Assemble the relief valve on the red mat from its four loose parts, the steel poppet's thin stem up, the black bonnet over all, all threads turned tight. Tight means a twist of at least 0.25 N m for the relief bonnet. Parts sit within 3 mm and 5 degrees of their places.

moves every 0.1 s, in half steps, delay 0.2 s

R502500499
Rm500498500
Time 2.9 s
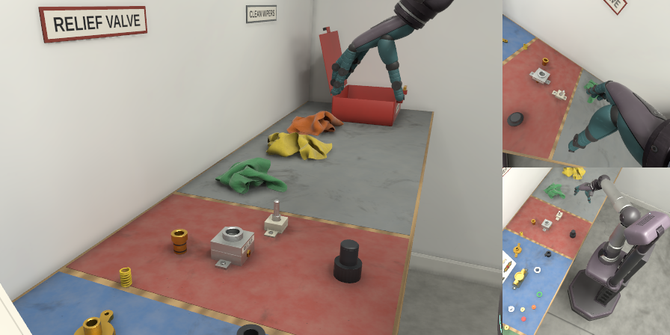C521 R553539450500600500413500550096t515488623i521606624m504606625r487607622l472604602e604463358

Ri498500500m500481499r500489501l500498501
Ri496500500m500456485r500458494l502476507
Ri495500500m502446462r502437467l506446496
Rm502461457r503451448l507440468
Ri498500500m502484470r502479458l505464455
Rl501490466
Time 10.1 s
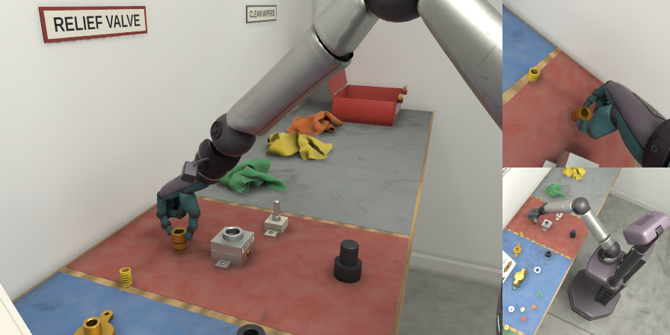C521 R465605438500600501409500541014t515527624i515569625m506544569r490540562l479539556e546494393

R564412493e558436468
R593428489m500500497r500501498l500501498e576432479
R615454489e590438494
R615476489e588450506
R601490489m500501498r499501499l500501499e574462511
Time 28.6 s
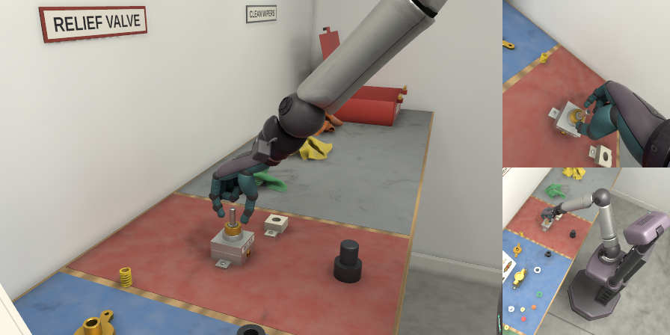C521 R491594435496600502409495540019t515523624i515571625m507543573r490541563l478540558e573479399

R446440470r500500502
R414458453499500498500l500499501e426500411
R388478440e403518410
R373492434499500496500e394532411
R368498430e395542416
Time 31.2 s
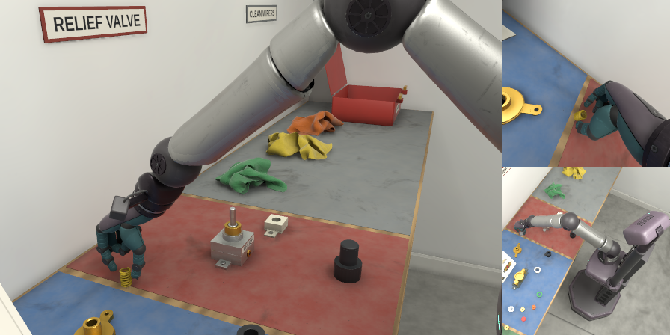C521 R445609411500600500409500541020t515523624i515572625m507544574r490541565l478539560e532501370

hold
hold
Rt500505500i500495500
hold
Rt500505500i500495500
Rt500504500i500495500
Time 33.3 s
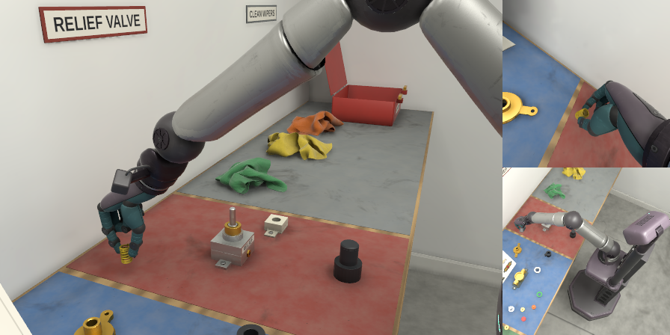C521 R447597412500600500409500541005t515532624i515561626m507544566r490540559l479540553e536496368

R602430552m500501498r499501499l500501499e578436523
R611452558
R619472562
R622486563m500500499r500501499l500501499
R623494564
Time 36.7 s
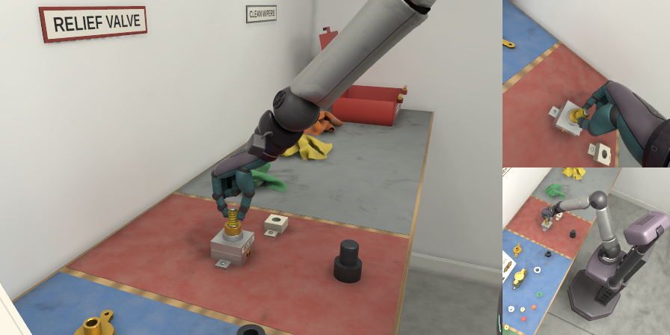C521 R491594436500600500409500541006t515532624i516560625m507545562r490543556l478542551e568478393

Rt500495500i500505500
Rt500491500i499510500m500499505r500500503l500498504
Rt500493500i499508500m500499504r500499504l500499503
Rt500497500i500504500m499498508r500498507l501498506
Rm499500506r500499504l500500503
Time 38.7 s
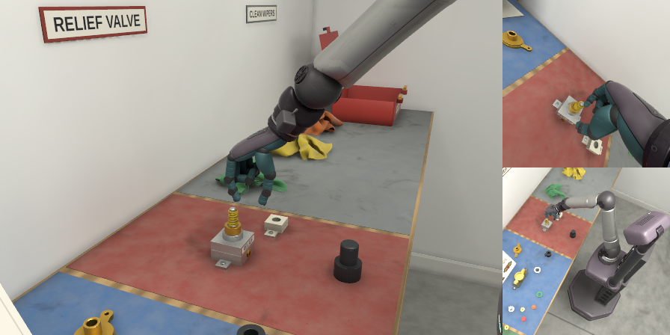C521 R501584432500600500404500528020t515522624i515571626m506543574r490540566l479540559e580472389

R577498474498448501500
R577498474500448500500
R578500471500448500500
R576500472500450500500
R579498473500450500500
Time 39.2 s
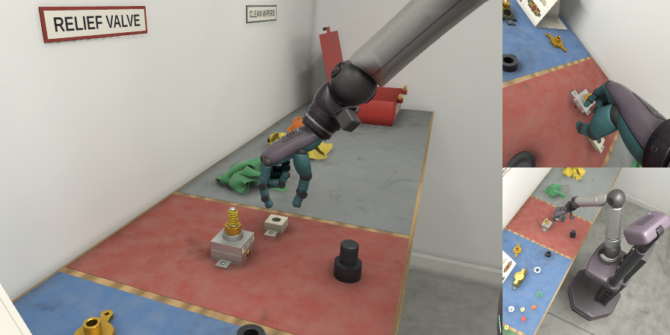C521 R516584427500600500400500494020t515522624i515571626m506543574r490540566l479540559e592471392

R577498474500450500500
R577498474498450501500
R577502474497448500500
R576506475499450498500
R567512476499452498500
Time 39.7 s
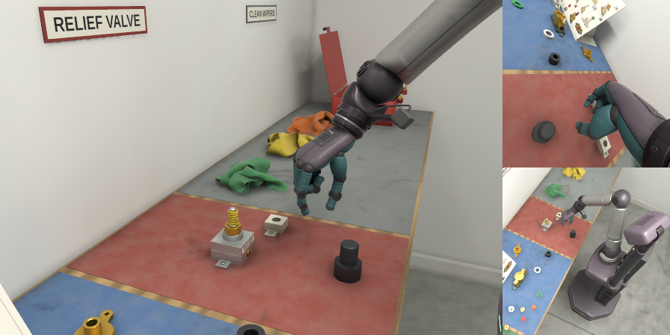C521 R531584422500600501408500460020t515522624i515571626m506543574r490540566l479540559e598470391

R555520480500454500500
R539524486500464500500
R524524492500474500500
R512518496500484500500
hold
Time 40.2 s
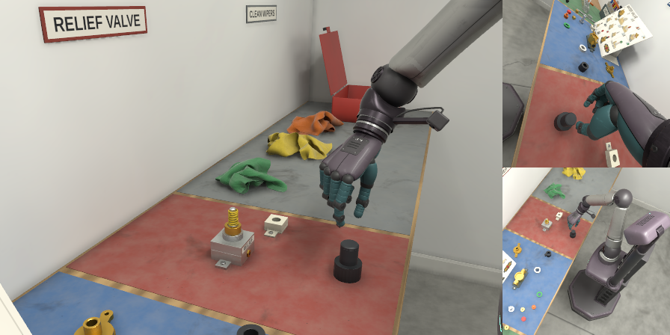C521 R543587418500600500426500433020t515522624i515571626m506543574r490540566l479540559e600471394

hold
hold
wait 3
Rt500496501i500505501m500500505r500500501
Rt500486502i501515502m499502520r500498512l501498506
Rt500475500i503525500m498523541r498512541l501500526
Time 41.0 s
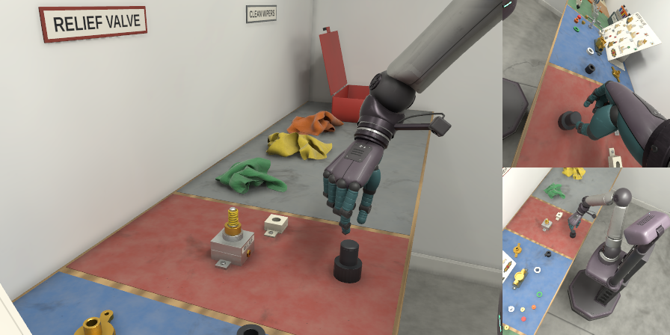C521 R544589417500600500430500428020t515522624i515571626m506543574r490540566l479540559e600472396

Rt501472498i504523498m497555544r497539553l497523545
Rt501479497i504518497m499553528r497564538l490557538
Ri503510498m500538508r500547514l492561514
Rm500517500r501524500
Rr500512498l501515494
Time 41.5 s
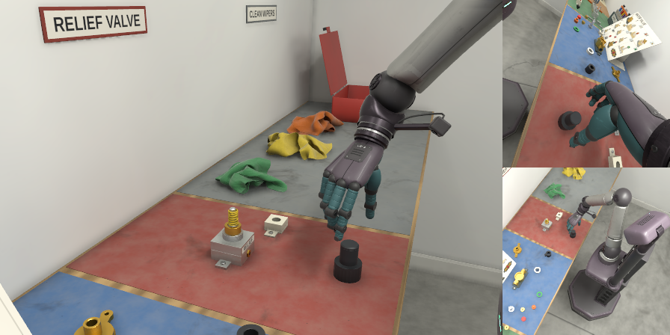C521 R544589417500600500430500428081t515494625i519599626m504580624r488564618l477550600e600472396

R502502499t499510501i500495501m500495499r500497499l501490504
R502518499t499516501i500488501m500488499r500490499l501494503
R502540499t500515501i500489501m500489500l500494503
R502566499t500506500i500492499m500488500r500490500l500495502
R500582500t500505500i500493499m500495500r500495500
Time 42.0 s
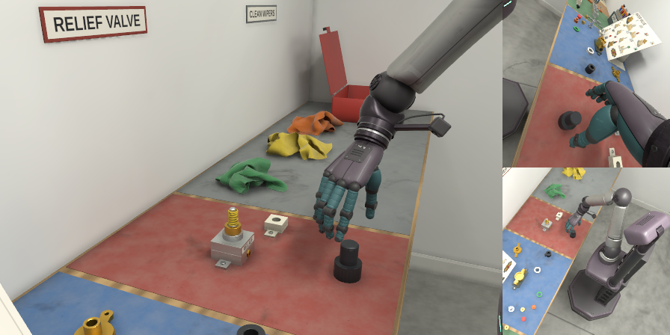C521 R544590417500600500430500428086t515497624i521598626m504599625r488596622l472594607e600472397

R502588499i500498499m500495500r500496500
R502584499t500501500i500501500m500499500
R502570499t500505500i500499500m500497500
R502552499t500499500i500499500m501500500
R502532499t500504500i500497500m500499500
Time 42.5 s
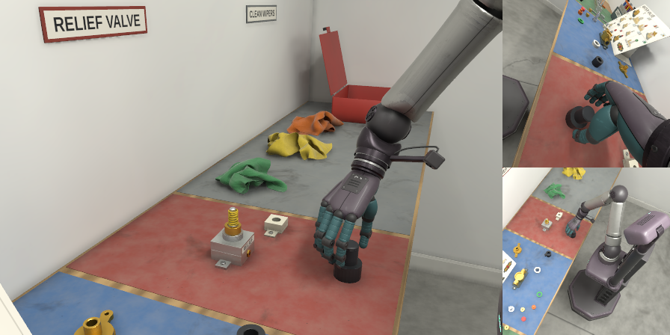C521 R544605417500600500430500428067t515507624i521589625m504588625r488587621l472589609e598480409

Rt500499500m500499500
hold
hold
hold
Rt500505500i500495500m500495500r500495500l501495500
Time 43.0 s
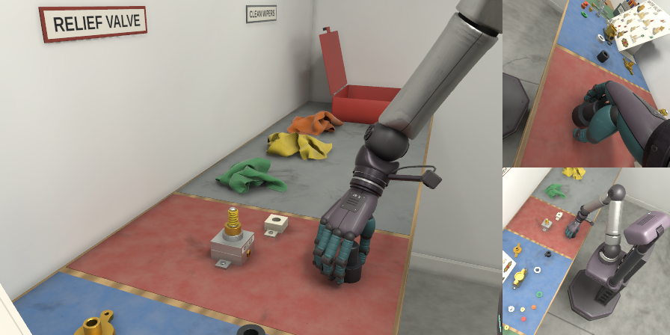C521 R544612417500600500430500428064t515508624i521586625m504586625r488587622l472589609e597484415

hold
Ri500495500m500495500r500495500l500496500
Rt500504500i500495500m500495500r499495500l500496500
Rt500504500i500495500m500495500r499495500l500496500
Rt500504500i500495500m500495500r500495500l500496500
Rt500504500i500495500m500495500r500495500l500496500
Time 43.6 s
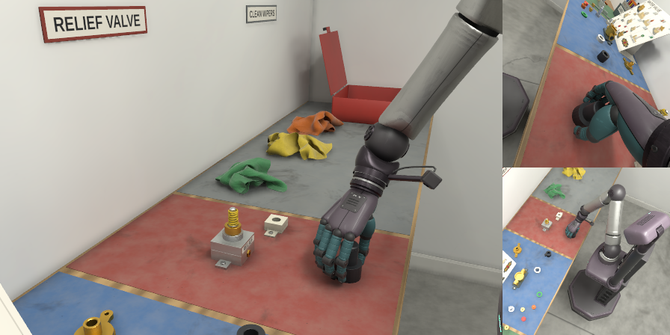C521 R544612417500600500430500428050t515514624i521579625m504579625r487580622l473582609e597484415

Rt500504500i500495500m500495500r500495500l500496500
Rt500503500i500498500m500499500r500494500l500494500
Rt501512498i500495499m500498499
Rt501520496i500492498m500496498
Rt501522495i500490498m500494498
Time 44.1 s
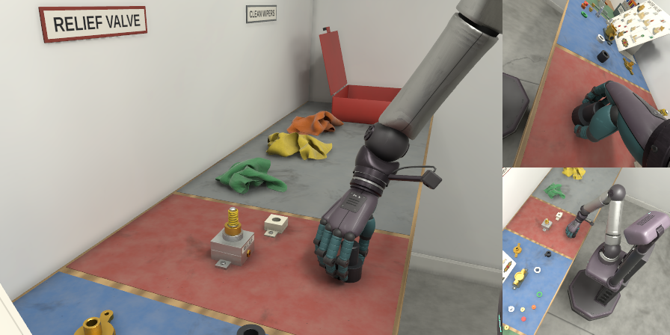C521 R544612417500600500430500428044t515515625i521574626m504575626r487572622l473575609e597484415

R502496499t501522495i500487497m500491498r500498500l500497500
R502486499t501520496
R502472499500496500500
R499450498500488500500t501521496
R494428502500478500500
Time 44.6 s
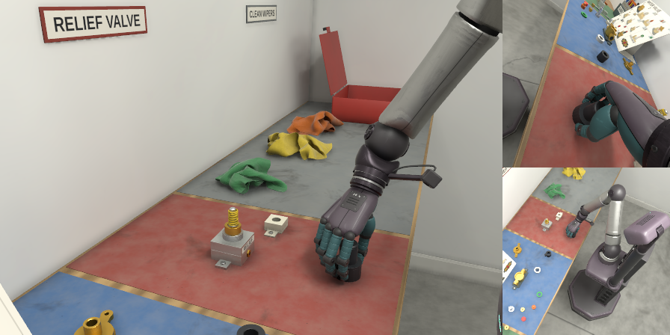C521 R544611418500600500430500428041t515519624i521574625m504576625r487569622l472571609e597484414

R484408504500466500500
R471396508500460500500
R452396515500454500500
R432404522500452500500
R415424529499452498500
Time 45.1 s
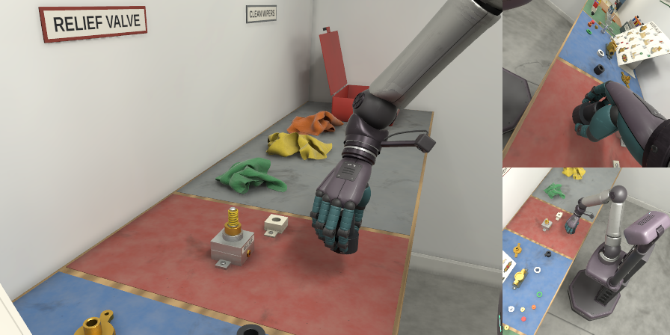C521 R541595419499600500445500416041t515519624i521574625m504575625r487568622l472570609e596478406

R401444534499452498500e433534531
R391464537500452500500
R385478539500452500500
R383490540500454500500
R383496540502454499500
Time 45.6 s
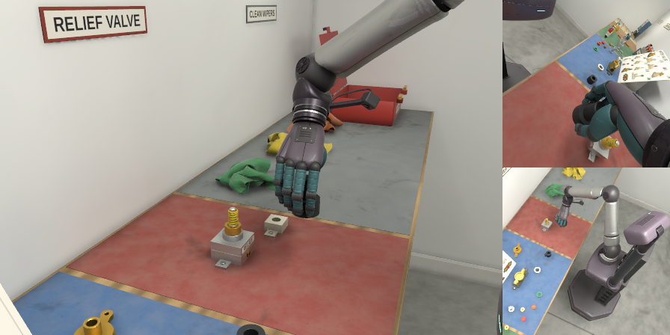C521 R523583425500600499476499403041t515519624i521574625m504575625r487568622l472570609e587481409

R385498539503454500500
R390498535501456502500
R406498531501462502500
R429500524501472502500
R456500514
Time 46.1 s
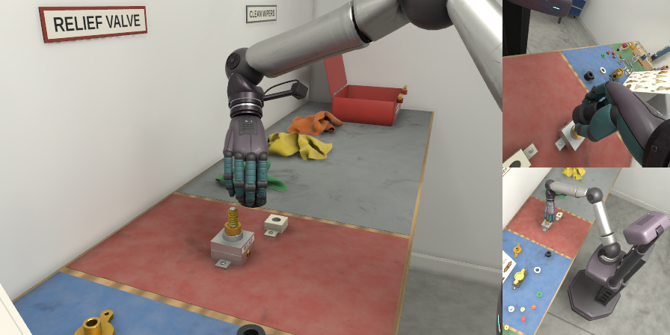C521 R500582433500600499507499400041t515519624i521574625m504575625r487568622l472570609e567498418

hold
hold
hold
hold
hold
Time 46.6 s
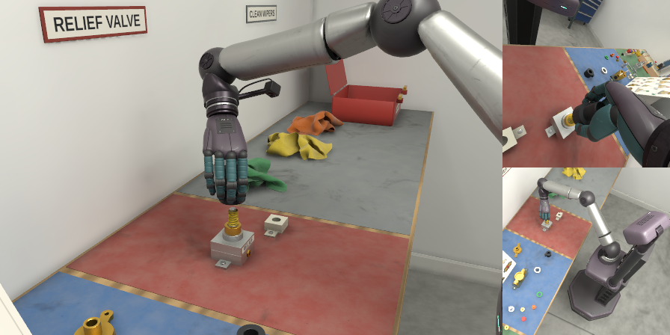C521 R492582435500600500516500401041t515519624i521574625m504575625r487568622l472570609e557508419

R503514500
R501530502
R501544502
R501550502
R502554499500498500500
R503556498
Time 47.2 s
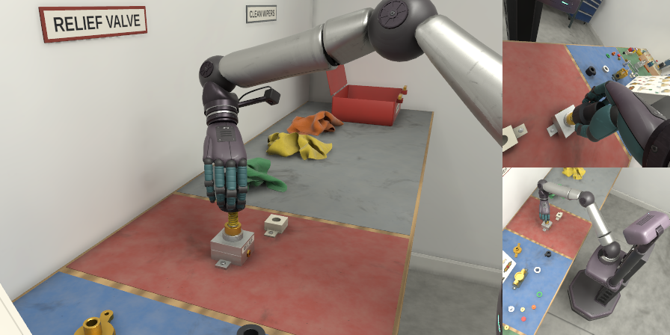C521 R492587436500600500516500401041t515519624i521574625m504575625r487568622l472570609e557509420

R503548498
R502542499
R502534499
R502528499
hold
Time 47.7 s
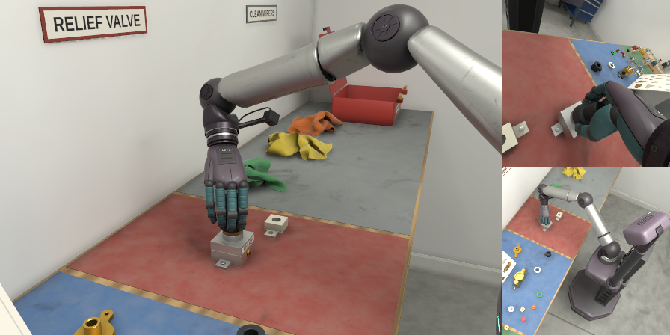C521 R492597436500600500517500401041t515519624i521574625m504575625r487568622l472570609e555514421

hold
R503502500
hold
hold
R502500499500526500500
R502500499500554500500
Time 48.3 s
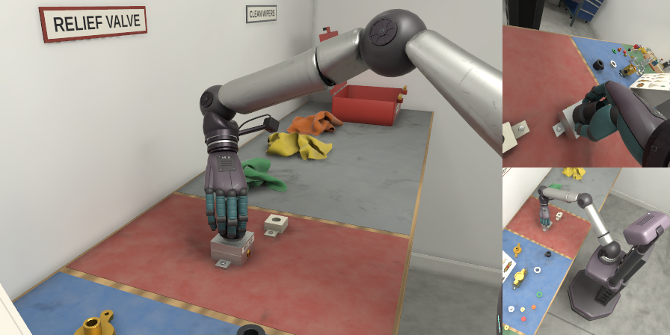C521 R492600436500600500517500401041t515519624i521574625m504576625r487568622l472570609e555516422

R500500497500592500500
R499500496500620500500
R499500496500640500500
R498500497498650501500e574402469
R498500497498652501500
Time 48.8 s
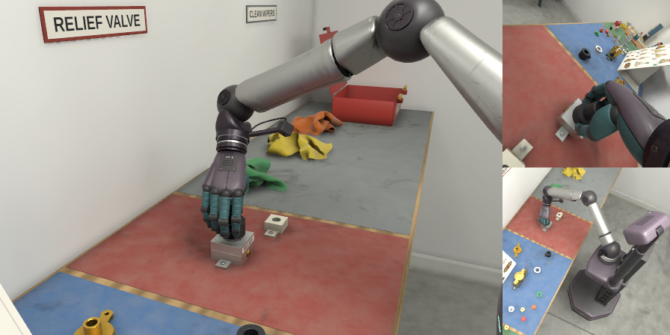C521 R492600435500600500478500402041t515519624i522574625m504576625r487568622l472570609e562509423

R497500500500654500500
R497502500500654500500
R498502501501650502500
R500500503501632502500
R500502503503612500500t501522495i498489498m501492498
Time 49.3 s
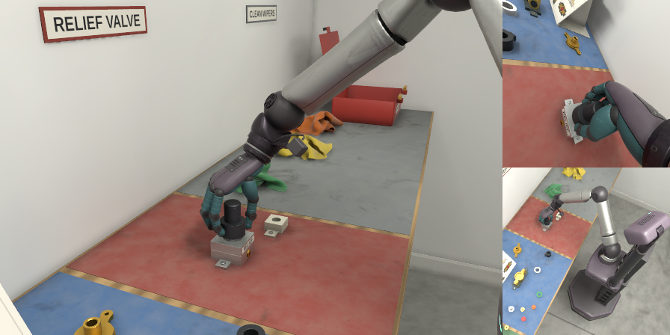C521 R491600434501600499405500468041t516518625i522573625m504574625r487568622l472570609e573490414

R501502502502598499500
R502502503502588499500
R502502503503578500500
R502502503503572500500e400510351
R502502503502568499500
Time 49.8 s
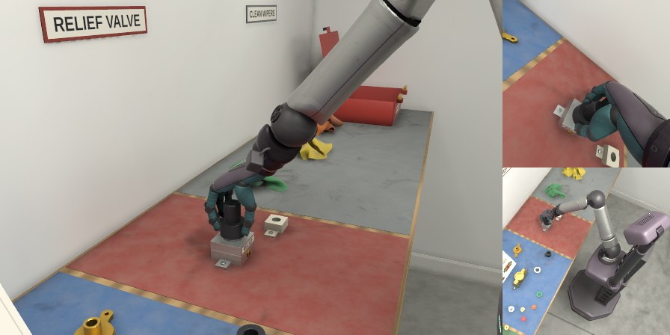C521 R491600434500600499411501546041t516519624i521574625m504575625r487568622l472570609e564481394

R502502503502566499500
R501502504502572499500t499521495i499487498e387584313
R501502504502580499500e391618308
R501502504502588499500
R501500504502604496500
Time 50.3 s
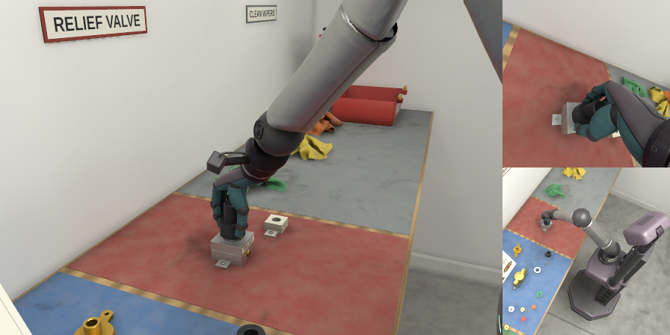C521 R490600435499600499443501582041t517519624i521575625m504575625r487568622l472570609e544486363

R501500504502620496500
R502500503502634496500t497523495m501494499
R504500502502644496500
R507500503502650496500
R510500503501652494500t503523495i500490498
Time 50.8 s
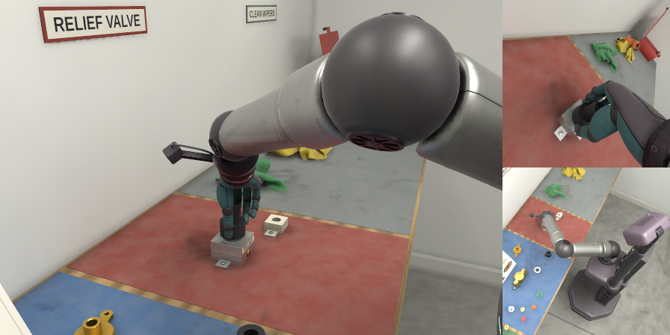C521 R490600436498600498511502599041t515517624i520573625m505574625r487568622l472570609e526519333

R510500500501652494500
R510502500499652496500
R509500499498640497500t505523495i499490498m500492498e486536651
R509500499496618495500t506523495r500497499e498518637
R508500497496584495500e504506601
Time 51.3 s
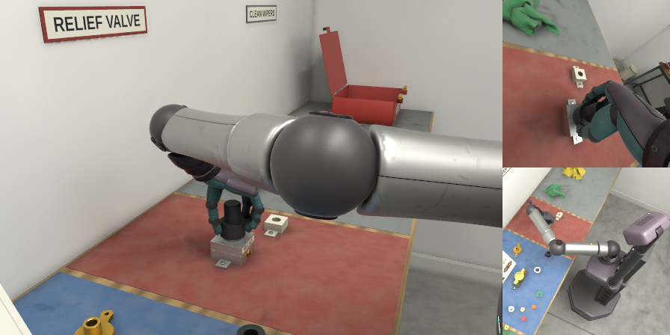C521 R491600437498600501591502542041t512518624i521573625m505575625r487568622l472570609e518537350

R506500498496548498500
hold
R503500498497508500500
hold
hold
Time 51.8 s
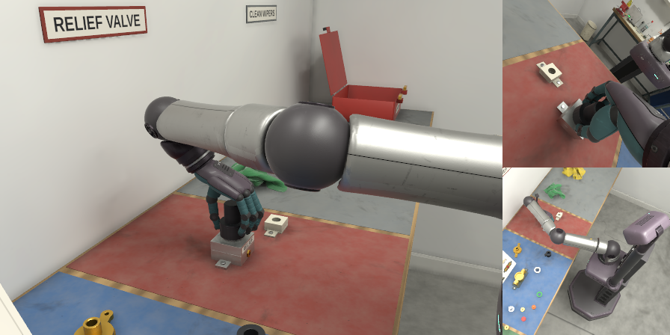C521 R491600437499600501599501487041t514518624i521573625m505575625r487567621l472570609e517539368

Rt504521496r501500500
R503500500500498500500t502510498i499495499m500496499r501500500
R503500500500492500500t499500500i500501500m500501500r500501500
R501500502500474500500t499498500i500502500m500503500r499502500l500503500
R500500500500448500500t499496500i500504500m500504500r499505500l500505500
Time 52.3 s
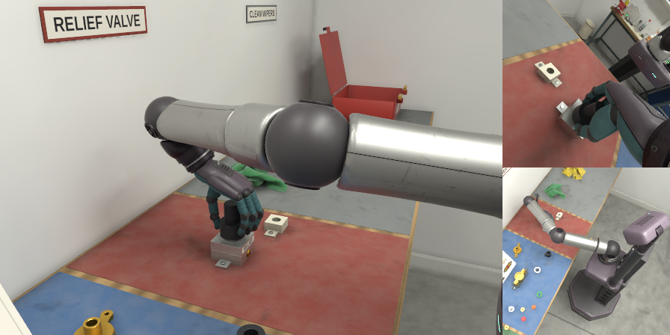C521 R491600436500600500599500486042t516518624i521573625m505575625r488567621l472570609e517539368

R499500498500412500500t499492500i500509500m500509500r500514500l501512500
R499498498500382500500t500494500i500507500m500506500r500514500e505484370
R499498498500362500500t500497500l500507500
R499496498502352499500l499505500
R499496496502348499500t500501500e538440374
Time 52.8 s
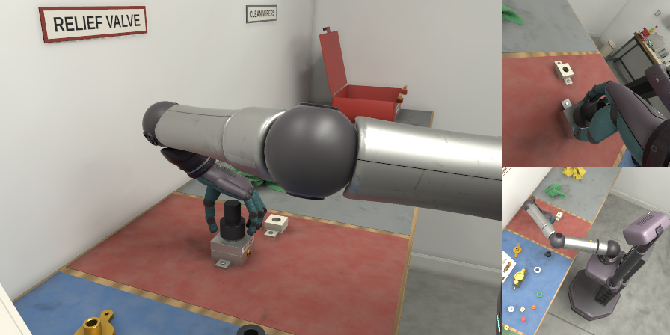C521 R491601437499600499597501525058t515510624i521582625m505584625r487580621l473581610e517537356

R501496494504348499500
R503496493504350499500
R504498495503354500500
R506500495503366500500
R506500495503382500500
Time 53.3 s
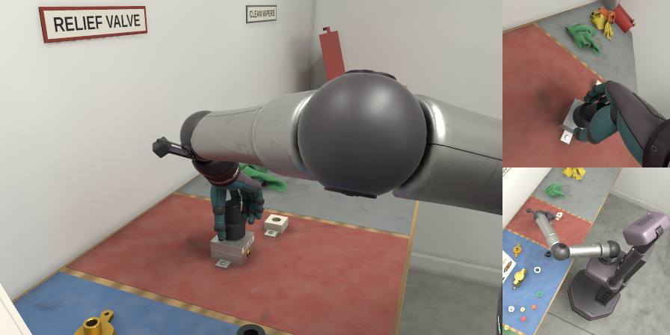C521 R490601436499600498539502592058t515510624i521583625m505584625r487583621l472586610e524523334

R505498494504394502500
R501494494504406502500
R499488496504418505500
R498486497504426505500
R499486498501430504500e612456669
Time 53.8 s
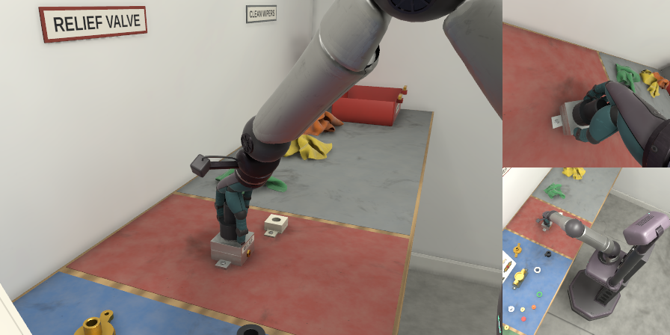C521 R491602435502600498456503590058t515510624i521583625m505584625r487583621l472586610e540490358

R499488498501428504500e610478662
R502490499500424503500e608498654
R501490502500420503500e602512641
R501490502500418503500e589524623
R502492503498402504500e576538615
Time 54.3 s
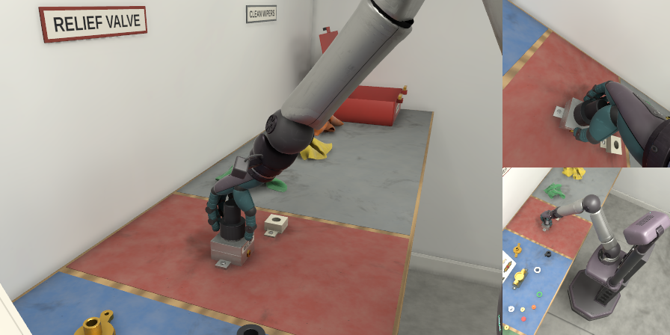C521 R491602434502600500418501557058t515510624i521583625m505584625r487583621l472586610e561481390

R506494501498382504500e558554611
R507496503497364502500
R507496503497354502500
R510498503498350501500
R511500505498348501500
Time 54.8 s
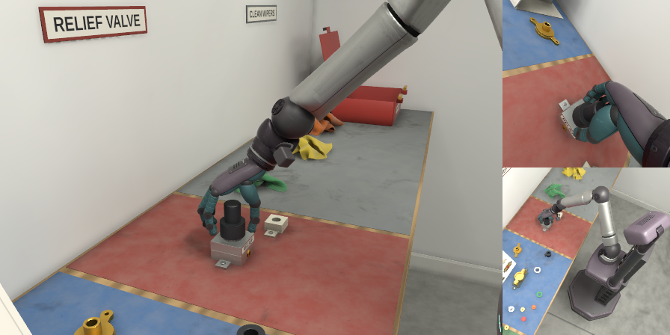C521 R491601434501600501400501494058t515510624i521583625m505584625r487583621l472586610e575488413

R512500506497348500500
R512502506499348498500
R510502507498364497500
R508500504499386496500
R507500503499420496500
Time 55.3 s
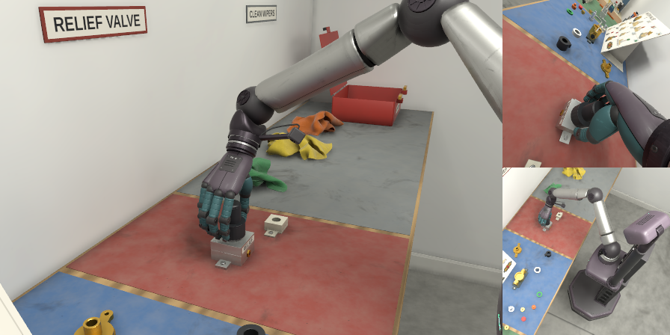C521 R492600435498600501463500407058t515510624i521583625m505584625r487583621l472586610e567507425

hold
hold
hold
hold
hold
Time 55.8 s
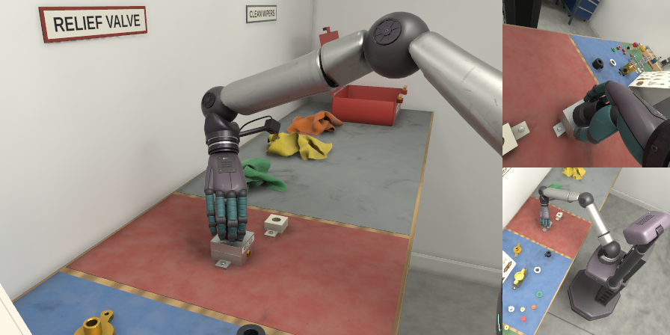C521 R492600436500600500516500401058t515510624i521583625m505584625r487583621l472586610e557517424

hold
R502498499t500503500i500498500m499498500r500497501l500499500
Rt500506500i500495500m499495500r500495501l500496500
Rm500495500r500495500
Rt500504500i500495500m500495500r500495500l500497499
Rt500504500i500495500m500495500r500495500l500497500
Rt500504500i500495500m500495500r500495500l500496500
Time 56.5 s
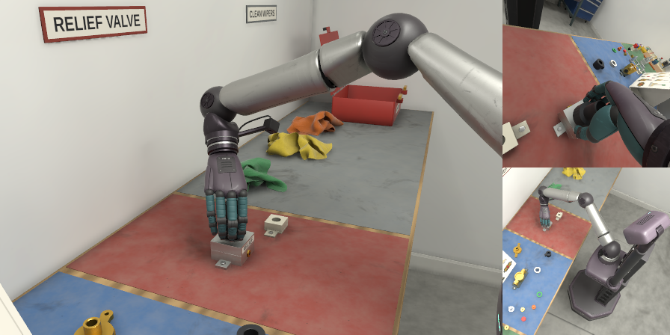C521 R492600436500600500516500401051t515514624i521580625m504581625r487579622l472583610e556517424

Rt500504500i501500500m500500499r500495500l500495500
Rt500505499i500497499m500498499l500494500
Rt501513498i500493499m500496499
Rt502520496i500488498m500493499
hold
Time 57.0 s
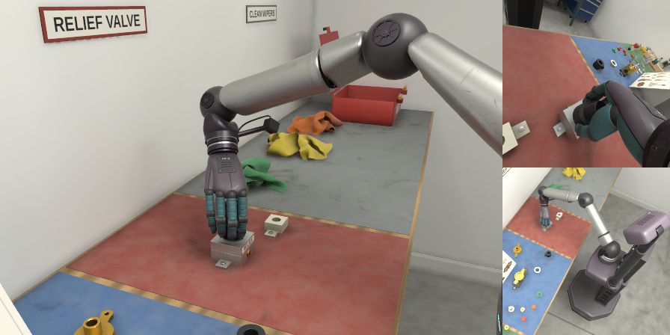C521 R492600436500600500516500401044t515518624i521576625m504578625r487571622l472576609e556517424

R502498499500516500500t501521496i499487498m501491499r500499500l500498500
R502498496500542500500t501521495m501491498r500498500
R502498496500578500500
R499498496500612500500t502517496i500490498m500493498
R498500494500634500500t501514497i500491498
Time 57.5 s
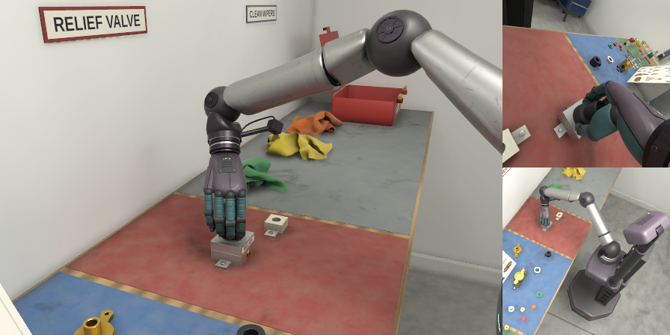C521 R492601436500600500504500400041t515519624i521575625m504576626r487569622l472572609e558516424

R498498494501646502500e580402474
R498498497500650503500t501517497
R496498498501652502500t501520496i499490498
R497498500501654502500t501523495i499489498
R497498502501652502500
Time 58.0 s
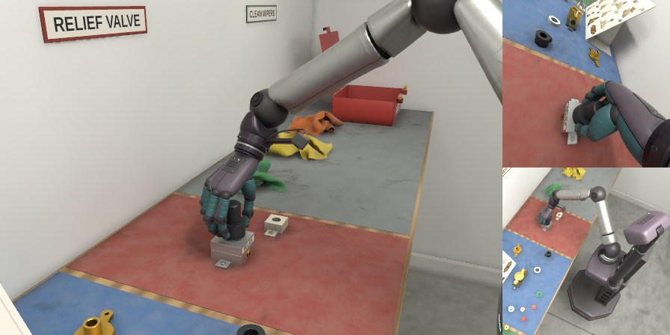C521 R492601434501600500423500436042t516518624i522574625m504575625r487569622l472572609e573500422

R498498504501638502500
R498500504501618502500m500493499
R500500503503600500500
R501500504503588500500
R501500504503580500500
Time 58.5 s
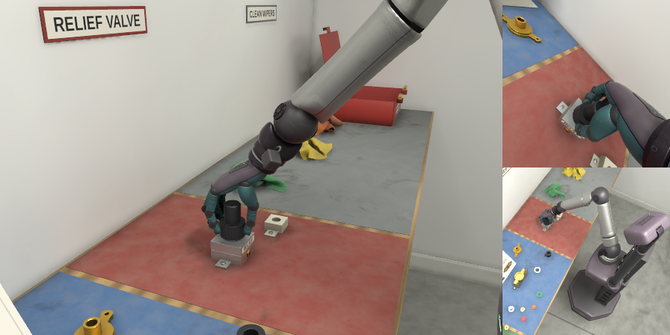C521 R491601434500600499403501524041t515519624i521574625m504576625r487569622l472572609e573485407

R501500504502574499500e394502347
R501500504502570499500
R501500504502568499500
R502500506502572499500e386570311
R502500506502580499500e387602305
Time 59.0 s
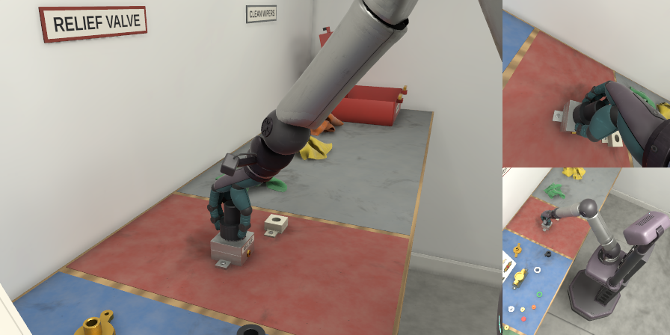C521 R490601434500600499429501571041t516519624i521574625m504576625r487569622l472572609e555481380

R502500506503586498500
R502498506503600498500
R502498506502618496500
R502498506502634496500
R502498506502644496500
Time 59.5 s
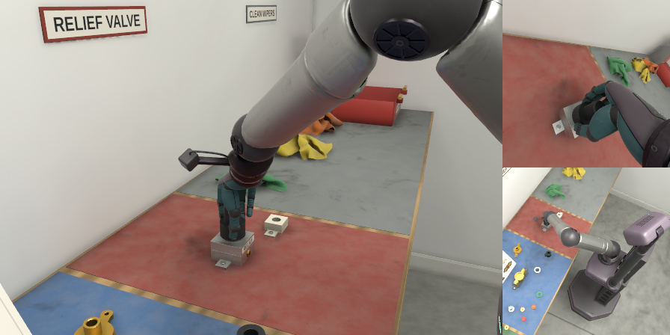C521 R490601435499600498473502596041t517519624i521574625m504575625r487569622l472572609e534500344

R505498506504650495500
R508498504503652493500
R511500505501652494500
R511500502499652496500
R511498502499644496500e484540655
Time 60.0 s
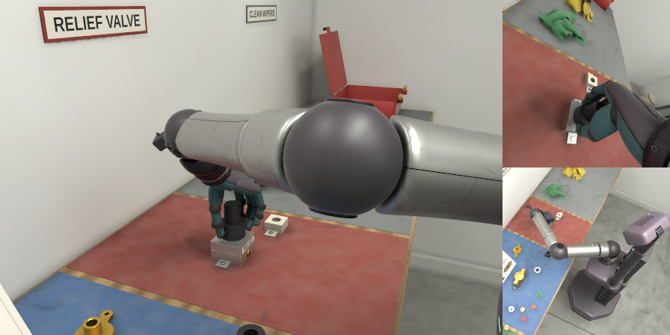C521 R490601436498600499571502571041t513518624i521573625m504576626r487569622l472572609e520532339

R510498500496624495500
R509498499496592495500
R507498500498556497500t505522495m501492498r501498499
R506498498
hold
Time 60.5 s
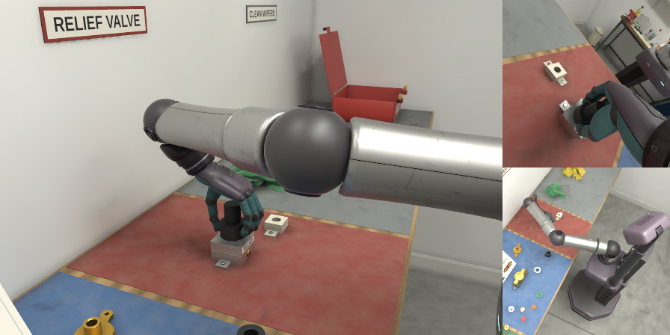C521 R491601437499600501600501493041t513519624i521574625m504576626r487569622l472572609e517539364

hold
hold
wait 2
Rt503520496i499490498m500493498
R506498501t503516497i499492499m500494498
hold
